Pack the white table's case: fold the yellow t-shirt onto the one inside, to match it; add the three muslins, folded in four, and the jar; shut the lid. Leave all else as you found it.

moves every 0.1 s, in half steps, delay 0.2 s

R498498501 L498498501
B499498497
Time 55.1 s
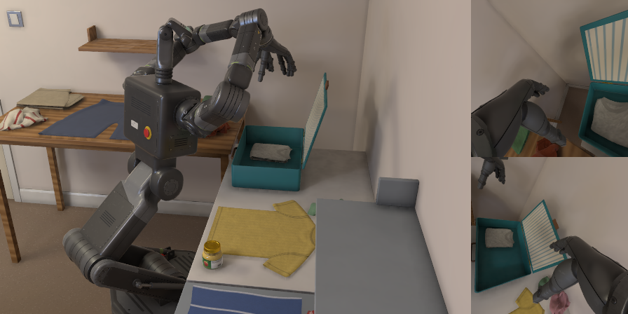C527 R534632664500600500579500562096t515488623i521606624m504606625r487607622l472604602e497627586 L529658764500600500422500438096t515512623i521394624m504394625r487393622l472396602e450632797

B495493489
B489487477
B483480465
B478474455
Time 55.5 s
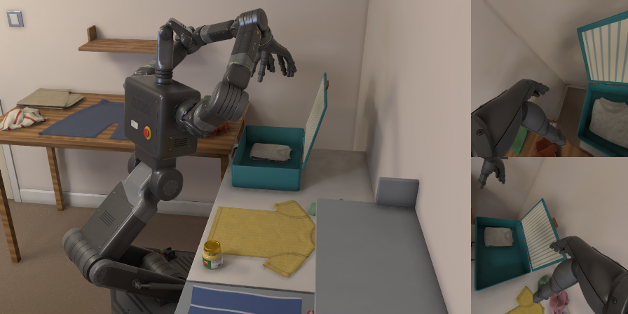C527 R534632660500600500580500560096t515488623i521606624m504606625r487607622l472604602e496627584 L531658761500600500420500439096t515512623i521394624m504394625r487393622l472396602e451632795

B474468445
B469464437
B466460429
R496498501 B462457424
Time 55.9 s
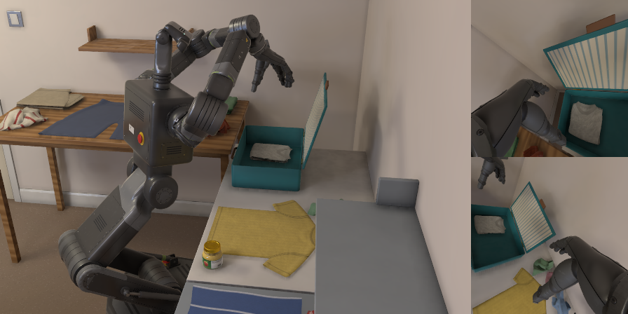C527 R528632630500600500587500549096t515488623i521606624m504606625r487607622l472604602e482628563 L539658731500600500413500451096t515512623i521394624m504394625r487393622l472396602e463632779

B460455420
B459454418
B459454417
B460455420
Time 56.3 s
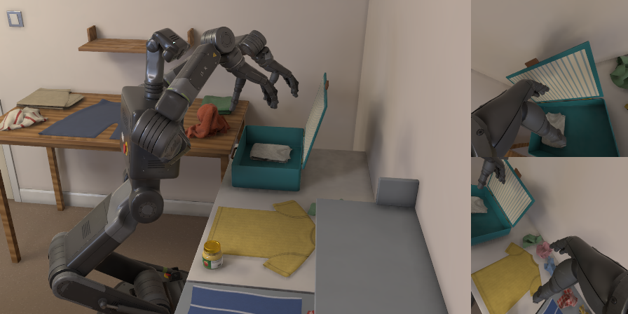C527 R510632586500600500596500528096t515488623i521606624m504606625r487607622l472604602e451628532 L543658681500600500404500472096t515512623i521394624m504394625r487393622l472396602e480632746

B462457422
B464459426
B467463433
B471466441
